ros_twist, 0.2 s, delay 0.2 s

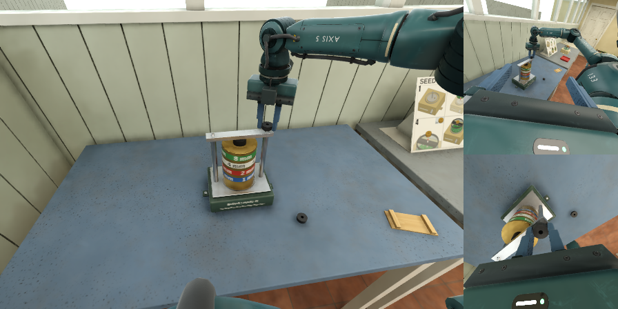R 565 -171 258, 0 0 -100, -45 -89 0, 28. L 238 271 491, 50 -85 -16, -86 -50 -3, 110. Base. Head -8 40. Camera 113 -11 548, 76 -11 -64, -14 -99 0

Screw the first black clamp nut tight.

right_twist: {linear: {x: 0.000, y: 0.001, z: 0.005}, angular: {x: -0.04, y: -0.03, z: -2.13}}
right_gripper: {position: 0.015}
left_twist: {linear: {x: 0.000, y: 0.000, z: 0.000}, angular: {x: 0.00, y: 0.00, z: 0.00}}
left_gripper: {position: 0.110}
cmd_vel: {linear: {x: 0.000, y: 0.000}, angular: {z: 0.00}}
head: {pan: 0.00, tilt: 0.00}
